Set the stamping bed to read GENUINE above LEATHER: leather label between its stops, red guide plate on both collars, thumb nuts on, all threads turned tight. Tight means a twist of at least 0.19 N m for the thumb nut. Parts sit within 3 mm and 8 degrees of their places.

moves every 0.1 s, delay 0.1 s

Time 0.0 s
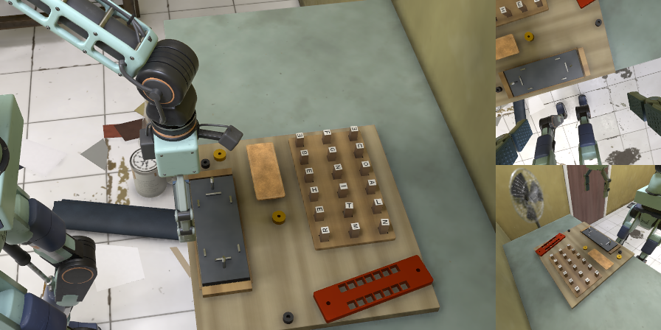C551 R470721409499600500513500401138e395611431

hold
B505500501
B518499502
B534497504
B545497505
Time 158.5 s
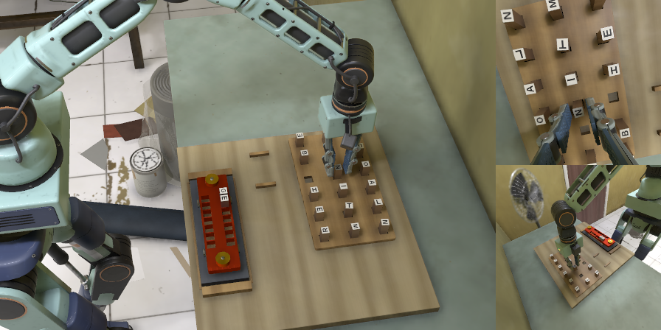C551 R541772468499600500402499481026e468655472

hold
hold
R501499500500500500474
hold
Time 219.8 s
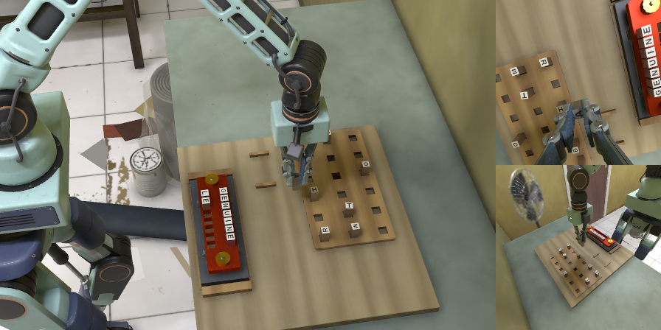C551 R515756448501600500401501488014e449629464

R445500487
R446501488
R447502488500499501500
R453502490
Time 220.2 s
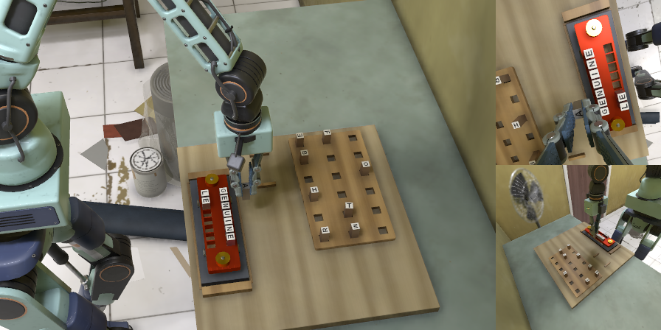C551 R488756442501600500401501487014e432617457

R467504492
R480505495
R492503498
hold
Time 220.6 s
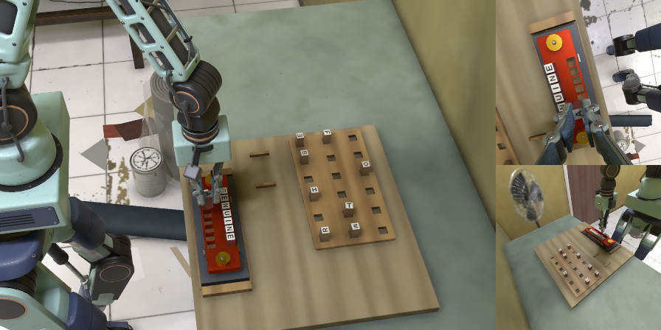C551 R475757439501600500401501486014e428614454

hold
R500505500500499501500
R500510500
R500512500
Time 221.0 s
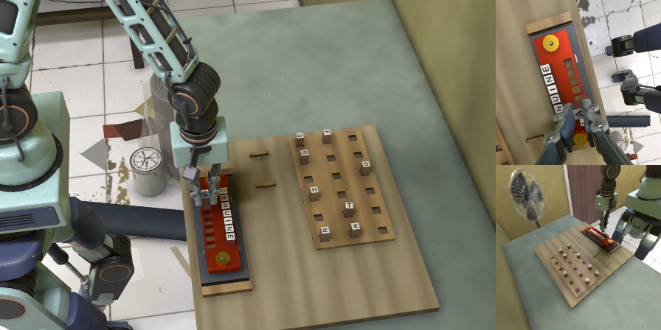C551 R474759439499600500401499486014e431615454

R500512500
R500510500
R500509500
R500509500
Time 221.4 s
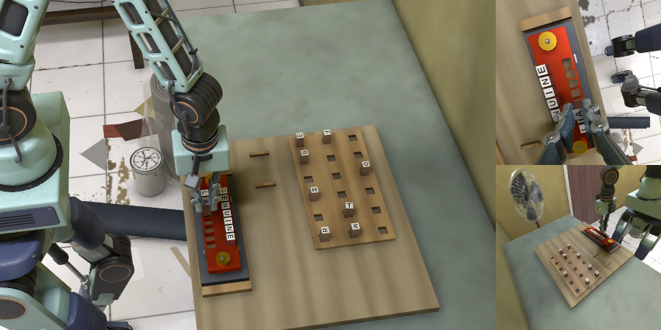C551 R475764439499600500401499486014e435618455

R500510500
R500508499
R500505500
hold
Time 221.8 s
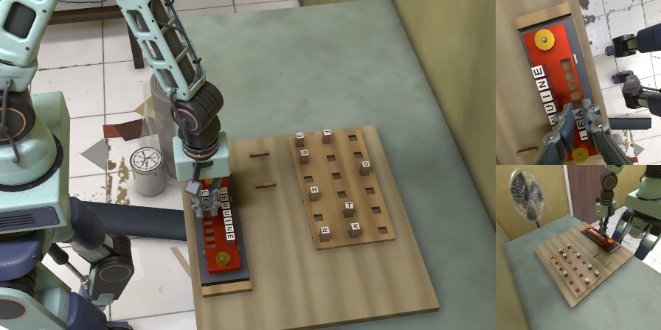C551 R475768439499600500401499485014e439619454

hold
R500501500500500500510
R500500500500500500505
hold
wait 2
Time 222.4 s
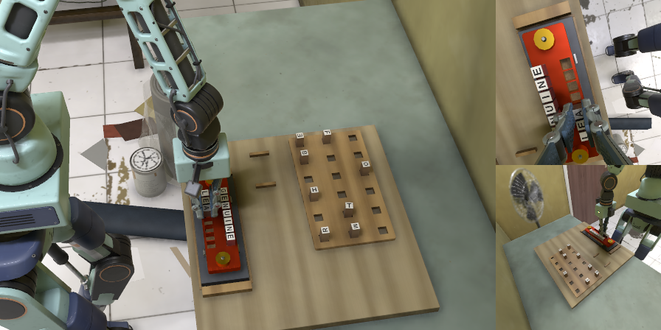C551 R475768439500600500401500485015e439619454

hold
hold
R500497500
R500492500
R501486500
